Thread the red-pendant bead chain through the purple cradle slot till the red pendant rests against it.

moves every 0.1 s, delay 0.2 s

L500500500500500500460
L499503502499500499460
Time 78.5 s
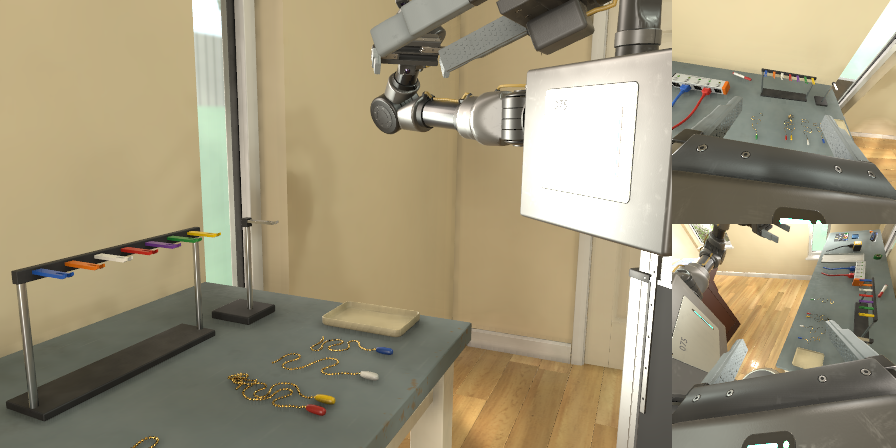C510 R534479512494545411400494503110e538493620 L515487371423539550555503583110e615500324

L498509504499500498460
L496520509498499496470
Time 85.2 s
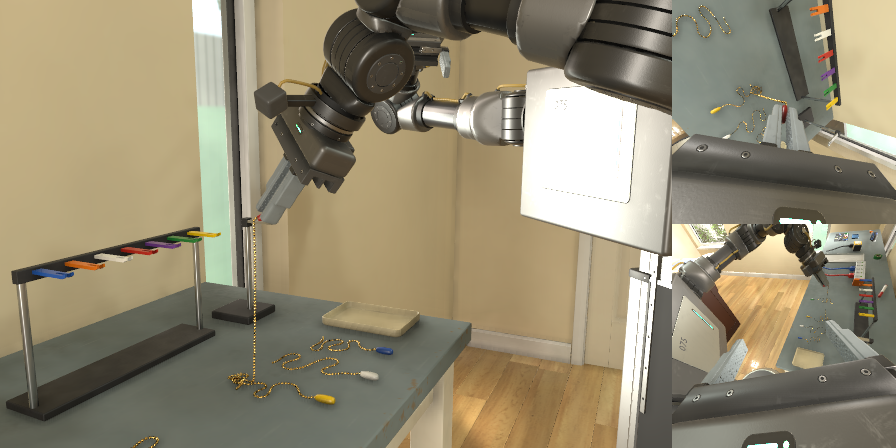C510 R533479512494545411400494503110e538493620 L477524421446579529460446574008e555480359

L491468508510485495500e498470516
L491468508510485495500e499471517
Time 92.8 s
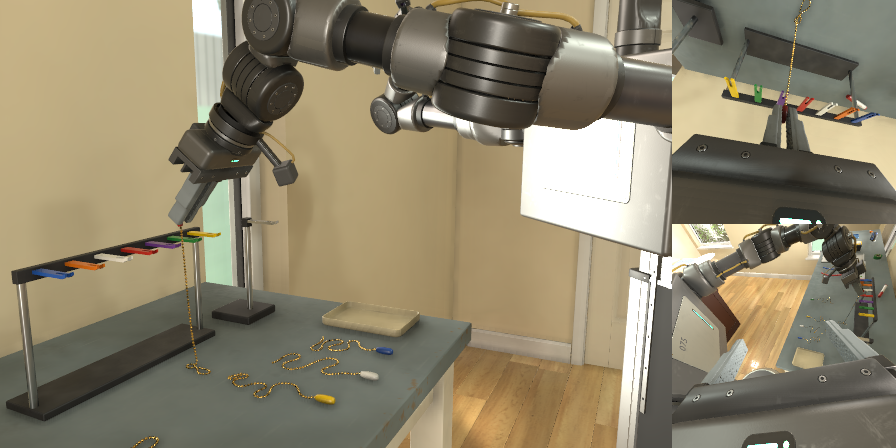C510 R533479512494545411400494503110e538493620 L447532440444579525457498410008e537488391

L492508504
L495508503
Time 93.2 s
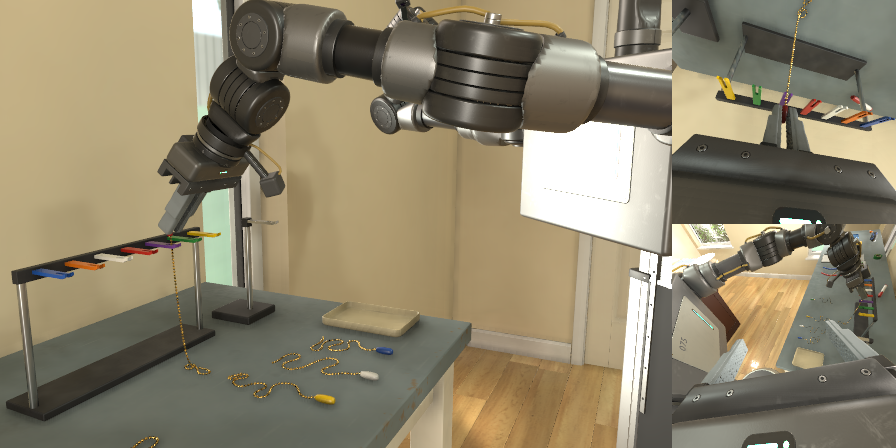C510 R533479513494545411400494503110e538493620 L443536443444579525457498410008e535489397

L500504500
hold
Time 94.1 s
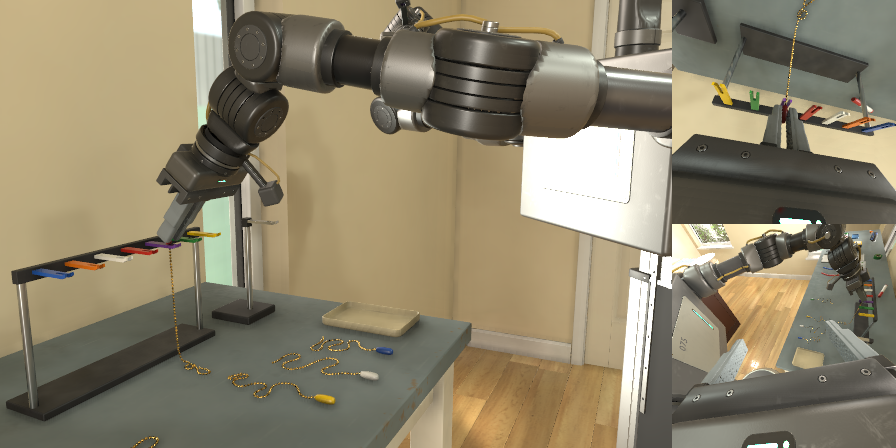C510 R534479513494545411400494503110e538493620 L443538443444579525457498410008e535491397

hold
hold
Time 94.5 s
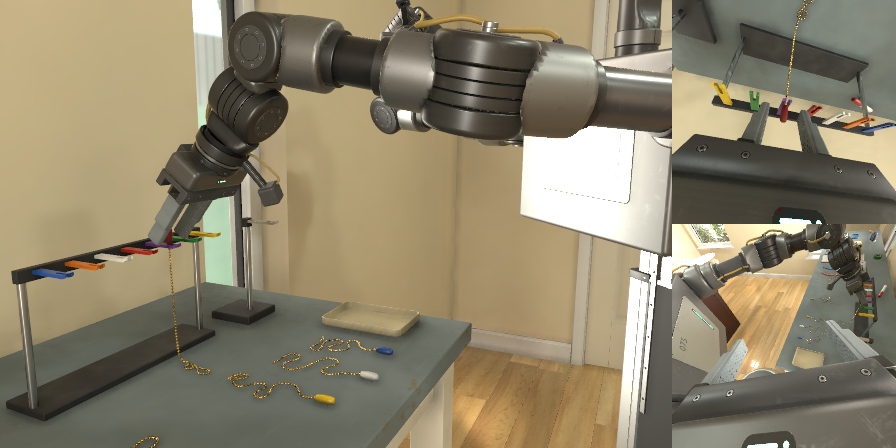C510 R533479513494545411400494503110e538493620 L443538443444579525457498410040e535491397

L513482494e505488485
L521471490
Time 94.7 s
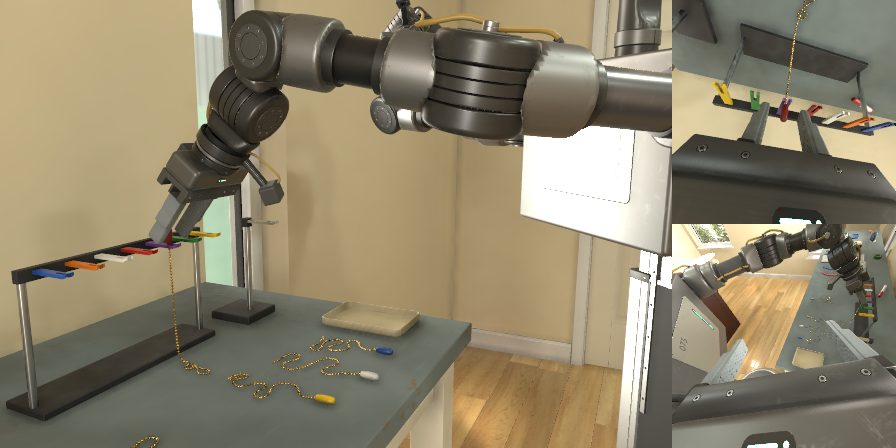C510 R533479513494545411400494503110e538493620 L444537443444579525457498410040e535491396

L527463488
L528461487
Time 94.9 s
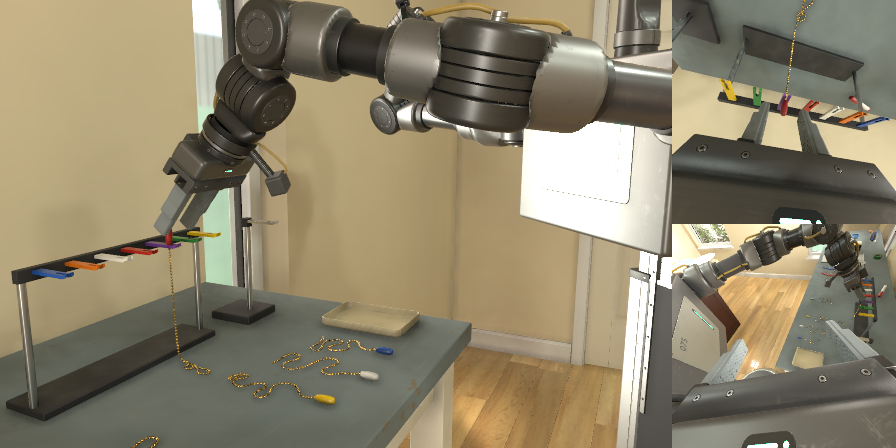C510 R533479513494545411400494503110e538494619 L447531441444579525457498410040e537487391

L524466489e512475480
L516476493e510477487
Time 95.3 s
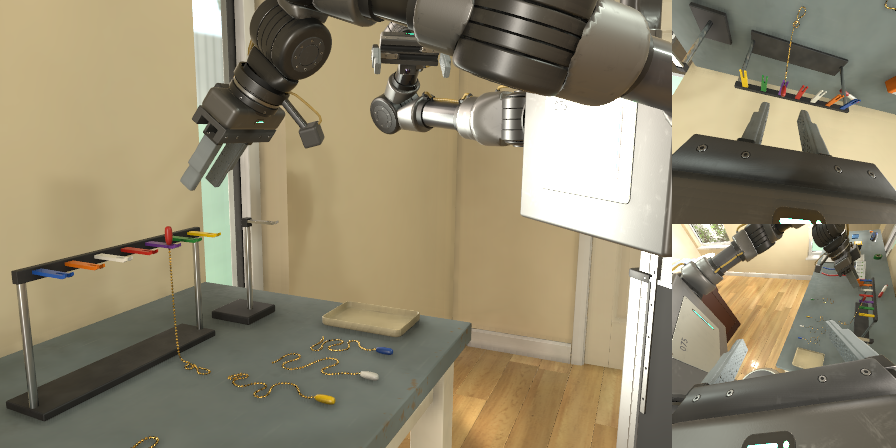C510 R534479512494545411400494503110e538493619 L457518437443579525457498410040e540480384

hold
hold
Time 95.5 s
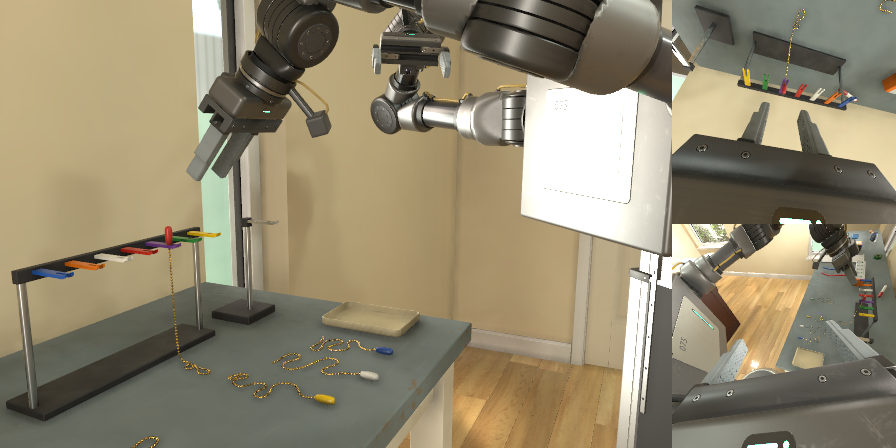C510 R534479513494545411400494503110e538493620 L458516436444579525457498410040e542477382

hold
hold
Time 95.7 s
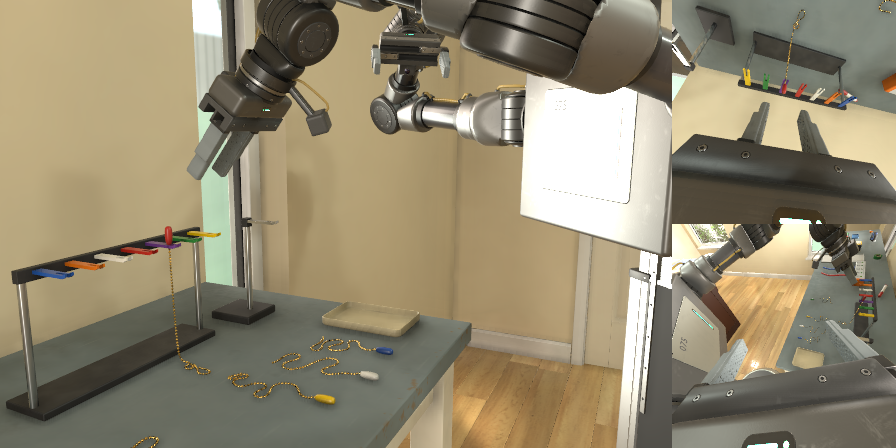C510 R533479513494545411400494503110e538493620 L458516436444579525457498410040e542477382

L500500500
hold
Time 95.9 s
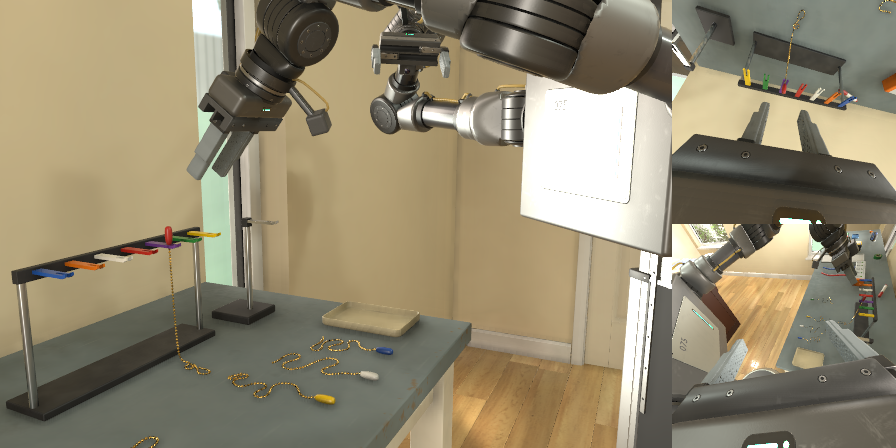C510 R534479513494545411400494503110e538493620 L458516436444579525457498410040e542477382

hold
hold
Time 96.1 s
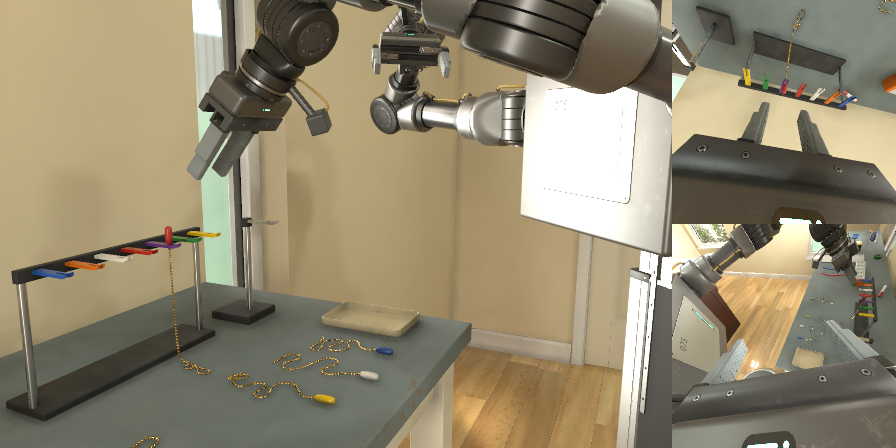C510 R534479513494545411400494503110e538493620 L458516436444579525457498410040e542477382

hold
hold
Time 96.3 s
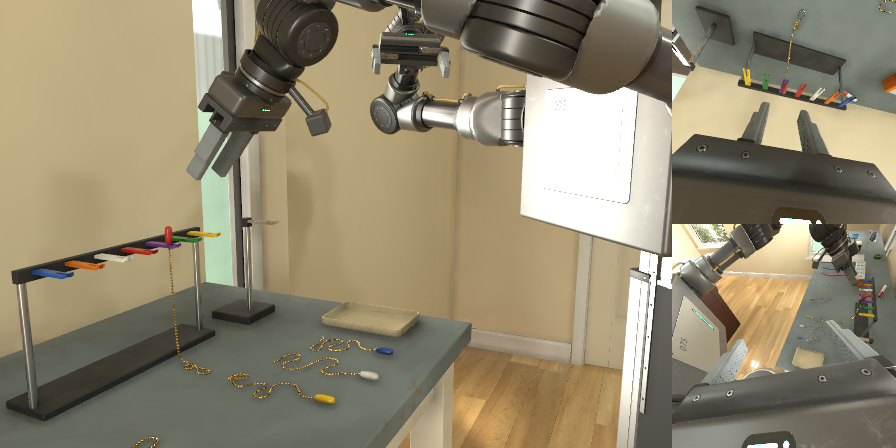C510 R533479513494545411400494503110e538493620 L458516436444579525457498410040e542477382

done
